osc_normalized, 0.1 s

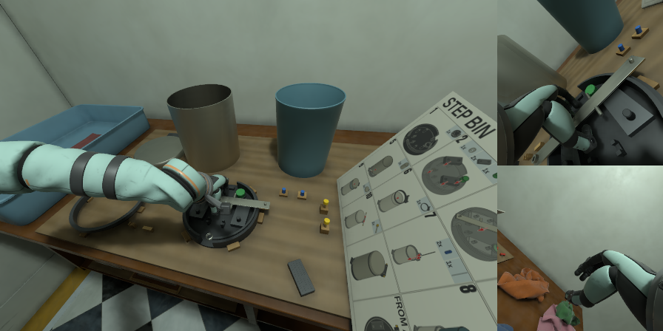R 474 -551 1168, 50 0 -87, 87 -1 50, 30, tips 13 18 104, 18 61 105, 3 61 105. L 529 203 838, 5 0 -100, -100 -3 -5, 23, tips 13 -15 91, 14 -64 92, 6 -36 62. Base. Camera 238 23 1235, 72 24 -65, 25 -96 -8

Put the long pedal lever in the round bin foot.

[0.000, 0.000, 0.000, 0.000, 0.000, 0.000, 0.25, 0.000, 0.000, 0.000, 0.000, 0.000, 0.000, 0.000, 0.000, 0.000, -0.004, 0.003, 0.005, 0.000, 0.000, 0.000, 0.44, 0.000, 0.000, 0.000, 0.000, 0.000, 0.000, 0.000, 0.000, 0.000, 0.000, 0.000, 0.000]
